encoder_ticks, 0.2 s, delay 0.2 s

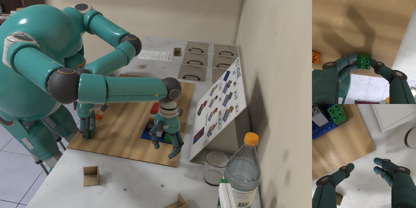R joints 105 64 -81 76 96 -82 58, 608 -270 80, -1 0 -100, 93 -38 -1, 45, tips 0 -32 145, 12 31 147, -12 31 147. L joints 112 1 -81 89 -99 86 30, 285 -197 28, 0 1 -100, 14 -99 0, 25, tips 0 21 144, 12 -21 146, -12 -21 146. Torso joints 384. Base. Camera 738 -1040 739, -18 83 -52, 97 24 4
3248,2772,1130,2915,3136,1120,2708,45,0,-32,145,12,31,147,-12,31,147,3323,2059,1123,3063,919,3022,2391,25,0,21,144,12,-21,146,-12,-21,146,384,0,0,2048

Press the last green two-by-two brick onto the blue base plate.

3248,2771,1130,2915,3136,1120,2708,45,0,-31,145,12,30,147,-12,31,147,3340,2086,1151,3065,941,3041,2410,10,0,-6,131,12,2,137,-12,1,138,384,0,0,2048
